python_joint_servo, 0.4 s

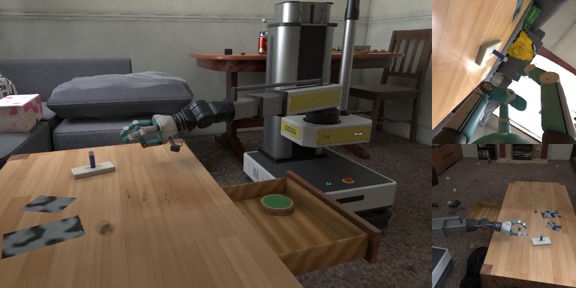R joints 71 95 96 -37 -18 38, 287 -833 178, 13 -96 -25, 4 -24 97, 45, tips 0 28 102, 28 16 146, -27 16 147. Torso joints 115. Camera 1220 -833 451, -92 27 -30, 28 96 -1
arm.servo_j([1.240, 0.095, 0.096, -0.654, -0.316, 0.667])
arm.gripper.move(0.045)
arm.move_thumb(0.000, 0.028, 0.102)
arm.move_index(0.028, 0.016, 0.146)
arm.move_middle(-0.027, 0.016, 0.147)
torso.move(0.115)

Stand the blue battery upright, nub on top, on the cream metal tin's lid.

finish()
